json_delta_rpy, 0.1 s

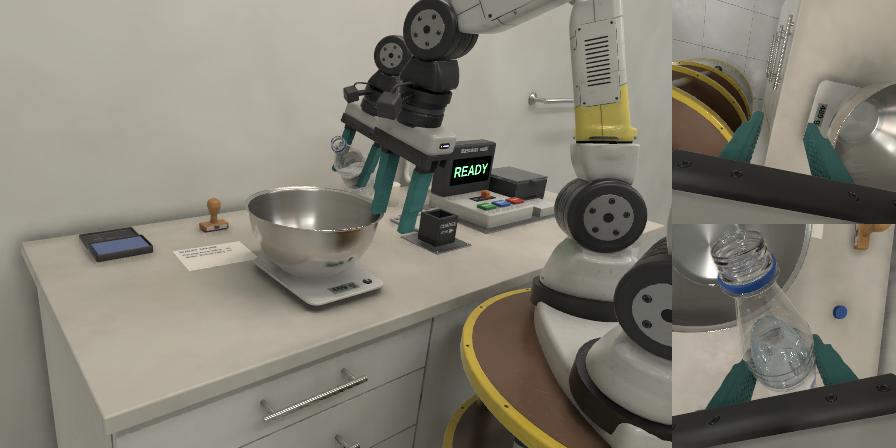R 528 -348 169, 28 -9 -96, 82 -49 29, 60. L 426 12 204, 13 -12 -98, 70 -70 18, 50. Camera 424 752 444, 11 -94 -34, -99 -14 7

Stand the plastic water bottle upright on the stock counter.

{"right": {"position": {"x": -0.6, "y": -3.6, "z": -3.2}, "rotation": {"roll": 3.0, "pitch": -1.7, "yaw": -1.6}, "grip": 0.49}}
